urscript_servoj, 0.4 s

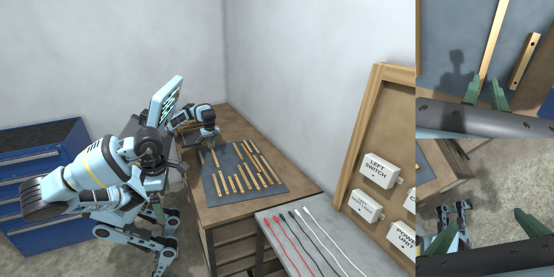R joints 66 138 1 110 144 -105 14, 272 -419 283, 0 0 -100, 0 -100 0, 110. L joints 133 51 -78 120 104 -104 -8, 438 222 66, 0 1 -100, -98 -18 -1, 21. Torso joints 271. Base. Camera 429 -890 759, -1 87 -50, 100 -4 -8
servoj([1.1481, 2.4143, 0.0144, 1.9202, 2.5150, -1.8351, 0.2500]) # right
rq_move(0) # right
servoj([2.3272, 0.8925, -1.3526, 2.1029, 1.8093, -1.8123, -0.1443]) # left
rq_move(207) # left
set_torso([0.271])
set_base([0.000, 0.000, 0.0000])

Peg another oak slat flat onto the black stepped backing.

servoj([1.1477, 2.4066, 0.0161, 1.9238, 2.5110, -1.8352, 0.2561]) # right
servoj([2.2928, 0.8464, -1.3967, 2.0945, 1.7533, -1.7614, -0.1742]) # left
set_torso([0.273])
set_base([0.000, 0.000, 0.0001])
